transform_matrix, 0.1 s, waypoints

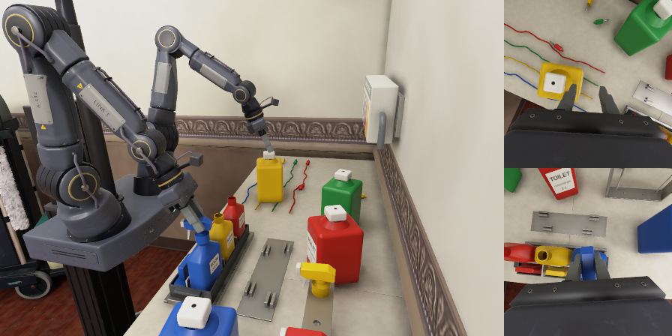R 385 -157 207, 45 7 -89, 17 -99 1, 23. L 437 342 252, 34 13 -93, 35 -94 0, 43. Base. Camera 707 -747 593, -28 89 -35, 96 28 -4
right matrix: 0.875 0.170 0.454 0.385 0.154 -0.985 0.073 -0.157 0.460 0.006 -0.888 0.207; gripper: 0.023
left matrix: 0.869 0.355 0.345 0.437 0.329 -0.935 0.133 0.342 0.370 -0.002 -0.929 0.252; gripper: 0.043
base: 0.000 0.000 0.000

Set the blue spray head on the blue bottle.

right matrix: 0.886 0.066 0.459 0.385 0.058 -0.998 0.032 -0.158 0.460 -0.002 -0.888 0.205; gripper: 0.046
left matrix: 0.869 0.354 0.345 0.437 0.328 -0.935 0.133 0.342 0.370 -0.002 -0.929 0.252
base: 0.000 0.000 0.001
